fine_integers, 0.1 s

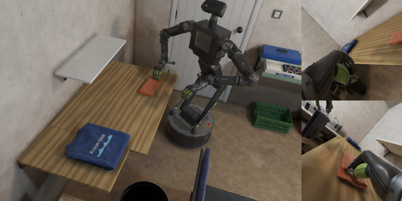R 411 -155 38, 46 26 -85, 73 44 53, 0, tips 15 42 125, 21 51 126, 3 48 126, -13 47 122, -28 49 109. L 479 240 138, 42 -11 -90, -87 23 -44, 36, tips 15 -21 124, 21 -72 125, 4 -72 125, -12 -73 122, -28 -75 109. Base. Camera 1653 1171 1327, -51 -57 -65, -78 62 7
41054,-15483,3819,13669,24198,6820,0,1485,4238,12457,2109,5148,12585,348,4781,12595,-1250,4683,12175,-2765,4870,10943,47879,24016,13811,-17144,22398,-5152,3573,1519,-2134,12430,2113,-7217,12541,387,-7198,12516,-1228,-7309,12203,-2757,-7461,10910,0,0,0

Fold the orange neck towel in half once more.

40571,-15661,3833,13398,23857,7476,0,2228,8691,9589,1871,2645,11254,550,3417,11789,-1249,4702,12173,-2760,4866,10944,47885,24014,13826,-17151,22397,-5159,3558,1512,-2151,12428,2115,-7212,12543,382,-7246,12515,-1225,-7314,12200,-2750,-7467,10907,-9,-13,-1
